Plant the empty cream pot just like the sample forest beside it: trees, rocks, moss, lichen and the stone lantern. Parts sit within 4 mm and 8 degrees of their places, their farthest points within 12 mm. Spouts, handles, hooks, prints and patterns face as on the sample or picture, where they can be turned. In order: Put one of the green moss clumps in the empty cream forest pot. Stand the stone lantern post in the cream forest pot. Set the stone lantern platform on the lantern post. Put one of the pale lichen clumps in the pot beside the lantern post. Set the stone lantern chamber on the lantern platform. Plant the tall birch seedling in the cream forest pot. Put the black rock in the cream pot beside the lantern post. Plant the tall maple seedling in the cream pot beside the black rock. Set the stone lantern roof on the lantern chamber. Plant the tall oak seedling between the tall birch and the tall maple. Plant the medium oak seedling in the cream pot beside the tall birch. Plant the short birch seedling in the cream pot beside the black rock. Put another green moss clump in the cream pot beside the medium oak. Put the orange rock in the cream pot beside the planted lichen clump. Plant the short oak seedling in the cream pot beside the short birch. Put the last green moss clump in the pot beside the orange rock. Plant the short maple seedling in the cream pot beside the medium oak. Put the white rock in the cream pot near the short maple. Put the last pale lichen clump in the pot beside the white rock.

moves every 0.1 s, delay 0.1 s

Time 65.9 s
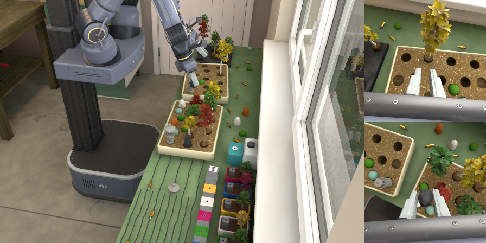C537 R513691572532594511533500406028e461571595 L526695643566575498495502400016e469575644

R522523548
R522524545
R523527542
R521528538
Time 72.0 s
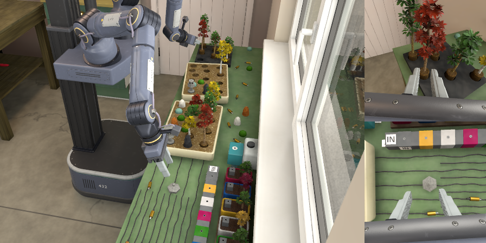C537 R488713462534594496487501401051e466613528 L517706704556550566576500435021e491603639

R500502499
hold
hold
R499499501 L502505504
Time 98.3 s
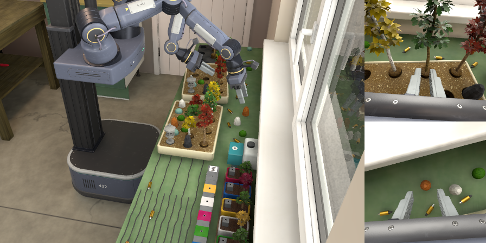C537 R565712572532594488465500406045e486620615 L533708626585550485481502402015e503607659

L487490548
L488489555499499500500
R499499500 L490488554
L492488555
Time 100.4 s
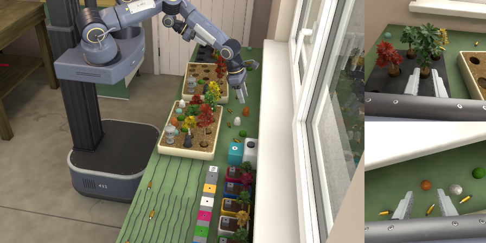C537 R565712572532594488465500406045e486620615 L530708703585550484482500402020e499603714

L508513498
L513520497
L517522496501500500497
L518516495
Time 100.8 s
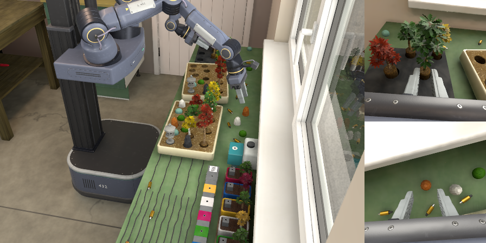C537 R565712572532594488465500406045e486620615 L535715702585550484482500402020e503609713

L516508495
L514502496
L512500497500500500497
L507499498
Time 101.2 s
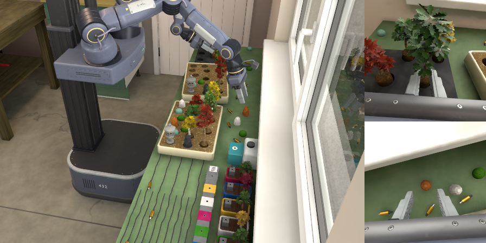C537 R565712572532594488465500406045e486620615 L541717700585550484481501402014e504611711

L502499499500500500497
hold
L499499500500500500497
hold
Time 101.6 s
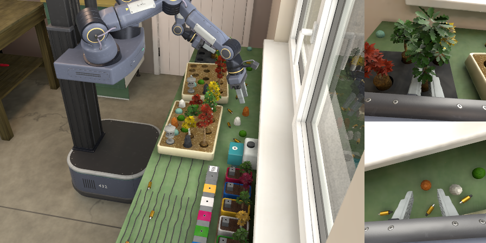C537 R565712572532594488465500406045e486620615 L542717700585550484482501402007e504611710

L499499499500500500497
hold
hold
hold
L499493500
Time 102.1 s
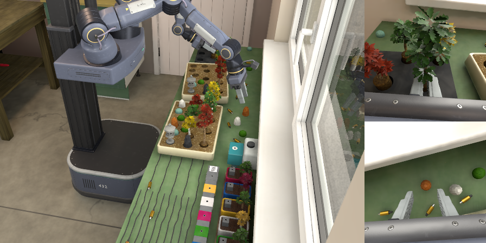C537 R565712572532594488465500406045e486620615 L542717700585550484482501402006e504610710

L499486499
L498479496
L495476490
L490474480
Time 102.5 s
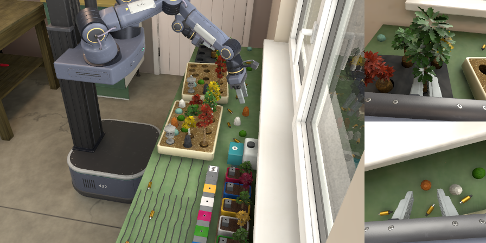C537 R565712572532594488465500406045e486620615 L541710699585550484482501402006e501603709

L484474468
L482478459
L483485456
L488494455e506501465
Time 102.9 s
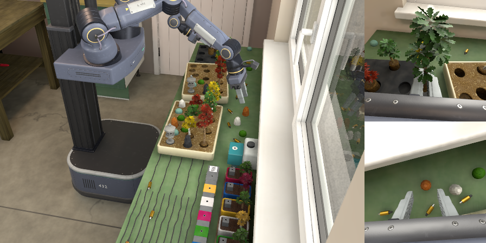C537 R565712572532594488465500406045e486620615 L536702686585550484482501402006e500597704

L493501455e509507463
L498504464
L501504477
L501502490
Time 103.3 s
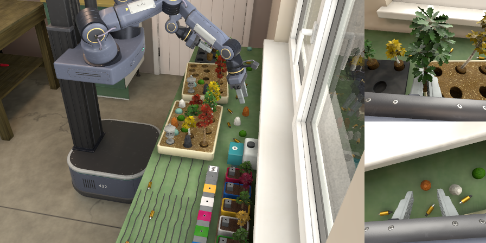C537 R565712572532594488465500406045e486620615 L535703669585550485482501402006e503598689

hold
hold
hold
L505500496
L510500491
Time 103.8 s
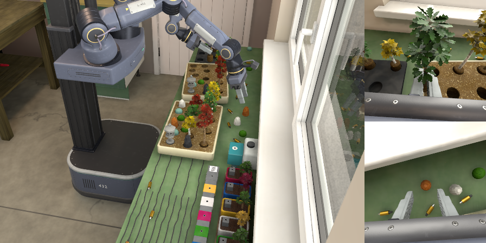C537 R565712572532594488465500406045e486620615 L535703668585550484482501402006e503599689

L515501485
L517501482
L519502481
L518503483
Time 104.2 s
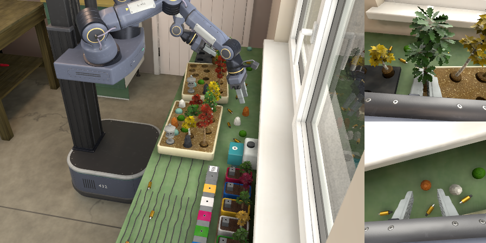C537 R565712572532594488465500406045e486620615 L543704662585550484482501402006e503599684

L513506488
L506508493
L501510497
L500510500
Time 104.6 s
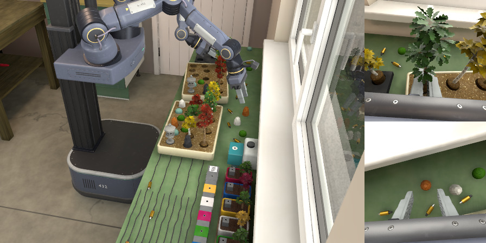C537 R565712572532594488465500406045e486620615 L547707658585550484481501402006e504601682

L499511500
L499511499
L499511499
L499509499500500499500
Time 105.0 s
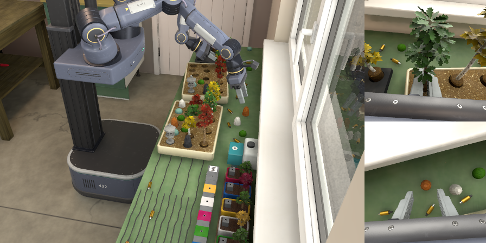C537 R565712572532594488465500406045e486620615 L547712659585550485482501402006e506605681

L499506499
L499502499500500500500
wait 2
L499499499
L500499499500500500509
hold
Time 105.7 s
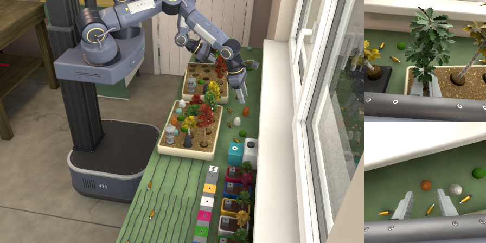C537 R565712572532594488465500406045e486621615 L547714659585550485482501402006e507608680

hold
L499498499
L498498500
L493497501
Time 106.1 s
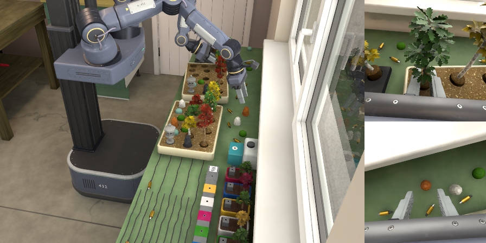C537 R565712572532594488465500406045e486620615 L547714658585550485482501402015e507608680

L487497503
L481496504
L479496506
L479494512500501500500
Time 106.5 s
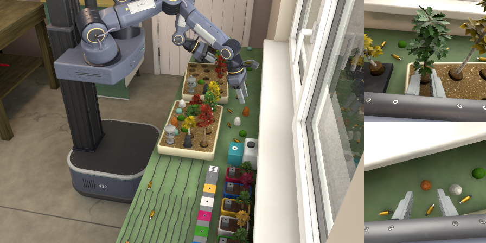C537 R565712572532594488465500406045e486620615 L541713659585550485482501402015e507608681

L481493521500502500505
L488491529499504499500
L496489533499506498500
L508490539499507497500
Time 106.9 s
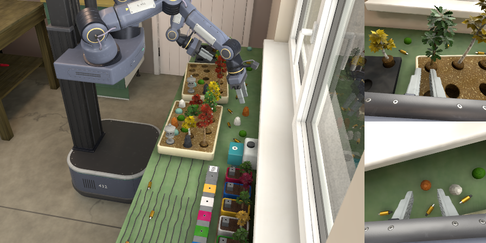C537 R565712572532594488465500406045e486620615 L535710668585549481478501402020e506606690

L517493543499507497500
L522497544499507497500
L522500540499507498500
L517502528499505498500
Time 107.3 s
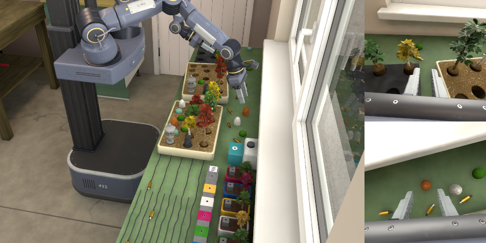C537 R565712572532594488465500406045e486620615 L542708686585545472468501405020e503604704

L512503517499503499500
L505502506
L502500502
hold
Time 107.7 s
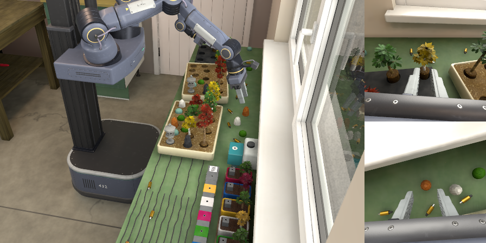C537 R565712572532594488465500406045e486620615 L546709692584544468465500406020e503605707

hold
hold
hold
L499498498
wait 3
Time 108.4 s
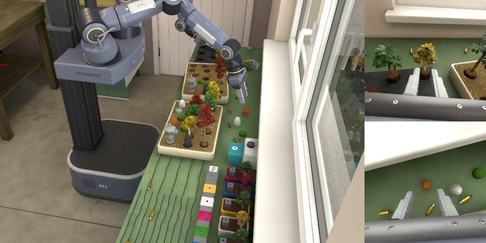C537 R565712572532594488465500406045e486620615 L546709692584544468465500406020e503605707

L503506498
L507514497
L512522495
L515523494500500500497
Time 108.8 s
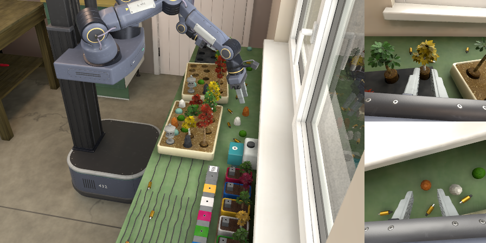C537 R565712572532594488465500406045e486620615 L550714691584544468465500406020e505610707

L516517493e508518490
L516508493
L514501494
L512500494501500500497
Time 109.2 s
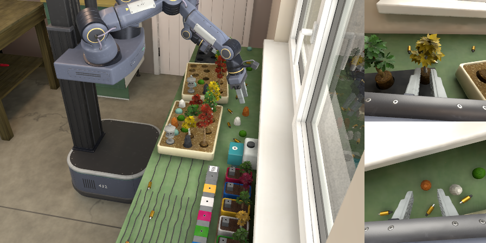C537 R565712572532594488465500406045e486620615 L556719689584544468465500406017e507615703

L507500496
L502499498500500500497
hold
L499499500500500499497
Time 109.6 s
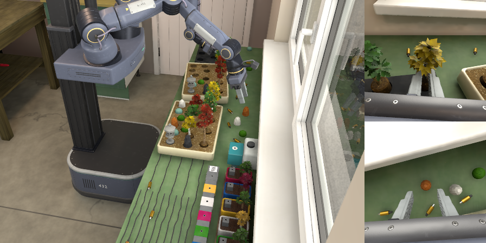C537 R565712572532594488465500406045e486620615 L558719688584544468465500407011e507615703

L499499500
L499500500500500500497
hold
hold
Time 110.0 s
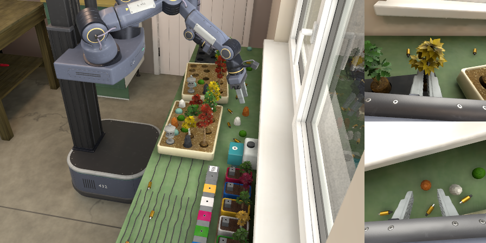C537 R565712572532594488465500406045e486620615 L558719688584544468464500407006e507615703

L499493500
L498485500
L494476497
L486471494500502500500
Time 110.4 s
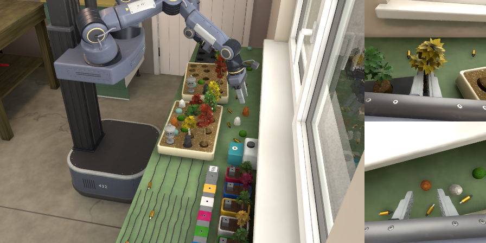C537 R565712572532594488465500406045e486620615 L557714688584544468465500407006e506610703

L473468489500504500500
L462467484500506499500
L455469478500507499500
L454474473500507500500
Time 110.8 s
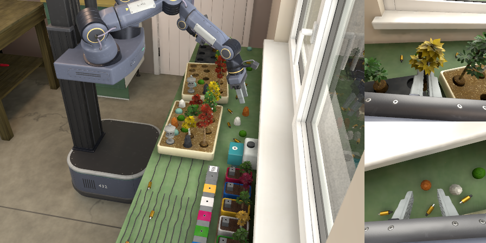C537 R565712572532594488465500406045e486620615 L544702682582544462458500409006e500598703

L455480466500507500500e494485487
L458486459500507500500
L463492452500508499500
L467497448500508499500
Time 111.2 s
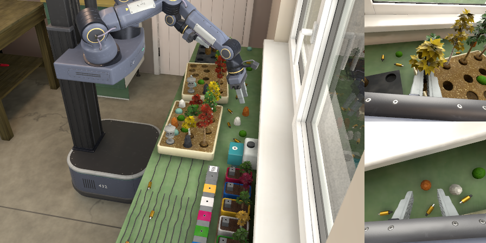C537 R565712572532594488465500406045e486621615 L528695666577544455449500414006e499594697

L473502445500508500500
L478505444500507500500
L482507443499507500500e508515457
L485509444499506500500e505515456
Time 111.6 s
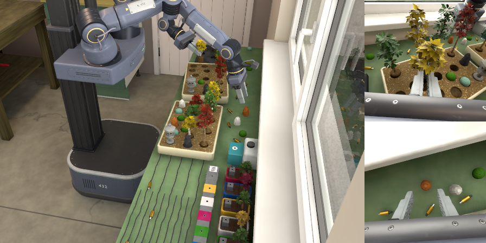C537 R565712572532594488465500406045e486620615 L519697643573544447441500419006e503599682

L489510443500506500500
L493511448500505500500
L496509459500504500500
L498507474
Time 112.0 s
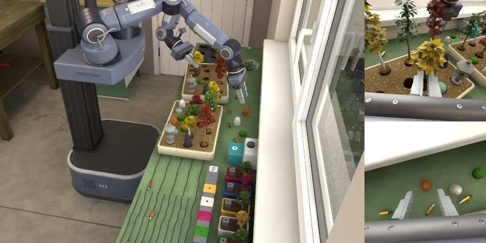C537 R565712572532594488465500406045e486621615 L516702622569544442435500424006e504604667

L500503488500501500500
hold
hold
L499499500
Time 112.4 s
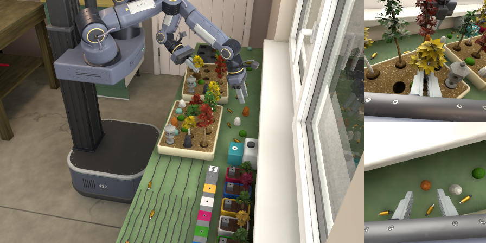C537 R565712572532594488465500406045e486620615 L516703619568544441435500424006e504605665

L500500499
L505501495499500500500
L511504491498500501500
L517506486497500502500
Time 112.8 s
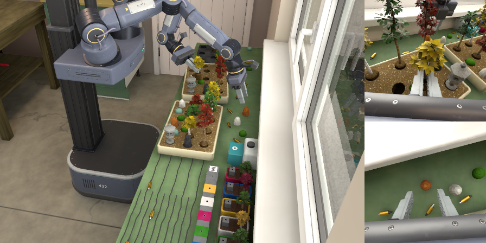C537 R565712572532594488465500406045e486621615 L519704617568543441435498424006e504605665

L519508483497500503500
L516509485
L511511490498500501500
L505512495
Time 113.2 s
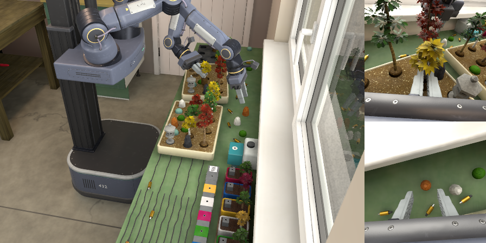C537 R565712572532594488465500406045e486621615 L526708612567543439435494424006e505609664

L501512498
L499513500
L499513501
L498512501
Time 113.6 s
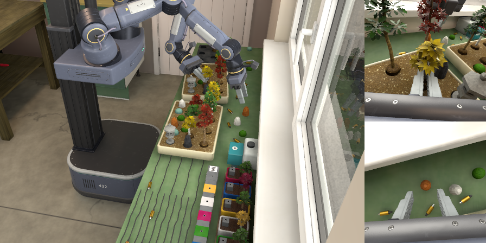C537 R565712572532594488465500406045e486620615 L526713611567542439435493424006e507614663

L498511501
hold
hold
L499501500
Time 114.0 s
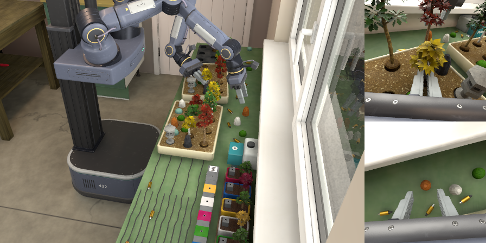C537 R565712572532594488465500406045e486620615 L526715611567542439435493424006e507617663

L499500500501500501509
hold
hold
hold
L499499500
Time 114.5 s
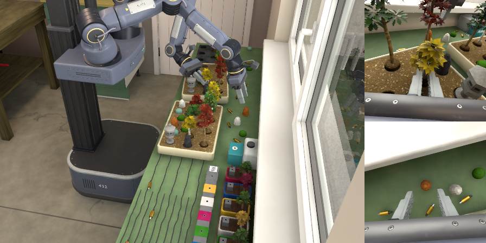C537 R565712572532594488465500406045e486621615 L526716611567543439435493424016e507617663

hold
L498499501
L494498505
L489496509
L484496513
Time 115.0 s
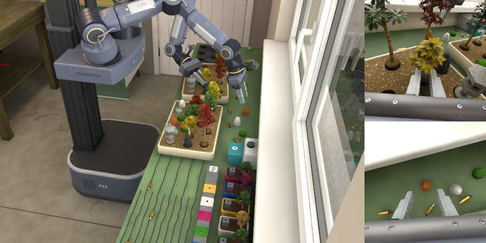C537 R565712572532594488465500406045e486620615 L525715612567543439435493424015e507616664

L483495516501500501500
L482494519
L483489522502499502527
L486481529504498503500
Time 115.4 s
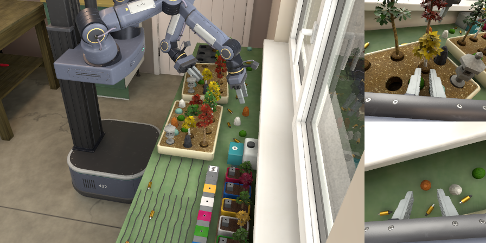C537 R565712572532594488465500406045e486621615 L518713619566545440435493424015e507614667

L491472536505497505500
L499465540506496506500
L508460539506496506500
L518460535506496507500
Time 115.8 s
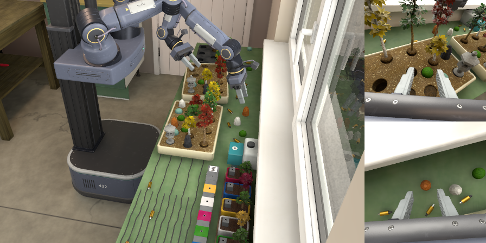C537 R565712572532594488465500406045e486621615 L515701634565554446439494421042e500593679

L526461532507496507500
L532462529507496508500
L537464526507495508500
L542470525507495509500
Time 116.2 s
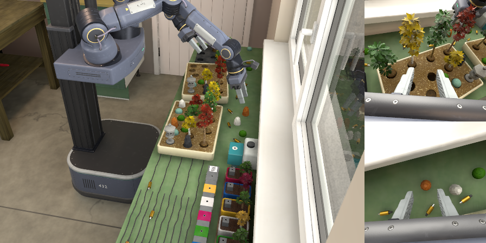C537 R565712572532594488465500406045e486621615 L527686647561565455444495417042e479571694

L545477522508495509500
L550486521508495510500
L551496519507495510500
L552509519507495510500
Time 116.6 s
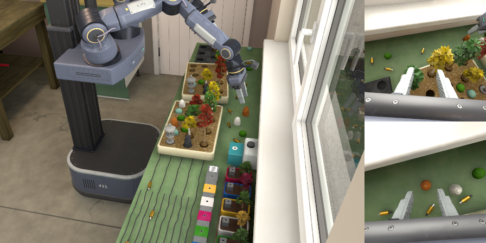C537 R565712572532594488465500406045e486621615 L546678656555576466451497413042e476570701

L548519517507495510500
L545528517507495509500
L541534517506495509500
L537539519505496508500
